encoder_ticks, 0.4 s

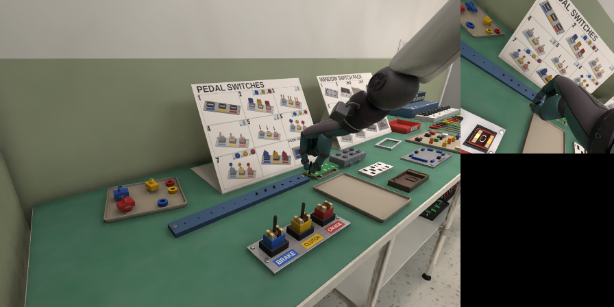R joints 88 53 36 111 -23 -8 -27, 392 -368 86, 8 -3 -100, 93 -37 9, 0, tips 15 40 124, 16 56 125, 6 44 67, -10 41 60, -22 40 54. Torso joints 764. Base. Camera 265 191 330, 50 -78 -36, -84 -54 0
3047,2653,2455,3308,1788,1954,1742,0,15,40,124,16,56,125,6,44,67,-10,41,60,-22,40,54,764,0,0,2048

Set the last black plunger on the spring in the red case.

3072,2591,2430,3493,1803,1826,1725,0,16,46,123,17,51,123,6,44,67,-10,42,59,-22,40,53,764,0,0,2048
